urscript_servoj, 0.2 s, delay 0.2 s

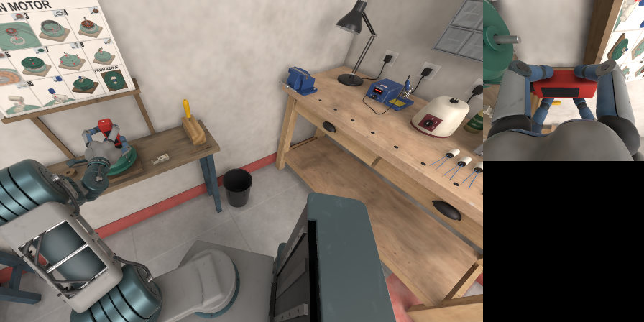R joints -35 67 36 111 48 -45 84, 584 -372 222, 45 -89 -3, -63 -33 70, 57, tips 0 -38 156, 39 0 157, 0 39 157, -40 0 157. Torso joints 510. Base. Head -78 48. Camera -44 86 701, 14 -66 -74, -98 -21 0
servoj([-0.6112, 1.1660, 0.6347, 1.9432, 0.8331, -0.7804, 1.4657])
rq_move(164)
set_thumb([0.000, -0.038, 0.156])
set_index([0.039, 0.000, 0.157])
set_middle([0.000, 0.039, 0.157])
set_ring([-0.040, 0.000, 0.157])
set_torso([0.510])
set_base([0.000, 0.000, 0.0000])
set_head([-1.3600, 0.8307])

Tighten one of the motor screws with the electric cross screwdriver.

servoj([-0.6087, 1.1644, 0.6464, 1.9400, 0.8323, -0.7797, 1.4662])
rq_move(187)
set_thumb([0.000, -0.009, 0.142])
set_index([-0.007, 0.000, 0.131])
set_middle([-0.001, -0.007, 0.129])
set_ring([0.006, 0.000, 0.133])
set_base([0.000, 0.000, 0.0005])
set_head([-1.3584, 0.8309])
